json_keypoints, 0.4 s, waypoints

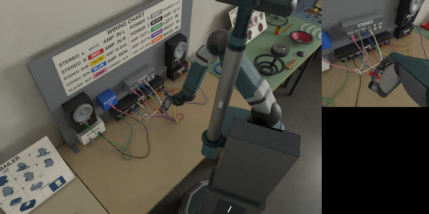R 138 483 193, -49 45 -75, 87 31 -39, 0, tips 18 35 106, 19 55 108, 7 45 63. Base. Camera -711 147 1326, 60 23 -77, 36 -93 0
{"arm": {"points": [197.2, 428.9, 282.9, 129.4, 479.5, 197.2, 146.9, 485.7, 189.3], "thumb": [17.8, 34.6, 106.4], "index": [18.6, 54.7, 108.0], "middle": [6.6, 45.0, 62.7]}, "base": [0.0, 0.0, 0.000]}

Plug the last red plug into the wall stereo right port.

{"arm": {"points": [259.2, 432.5, 301.8, 198.0, 498.3, 221.7, 214.7, 496.9, 210.2], "thumb": [19.3, 46.4, 100.5], "index": [21.6, 43.9, 101.1], "middle": [6.6, 45.0, 62.6]}, "base": [0.1, 0.0, 0.000]}
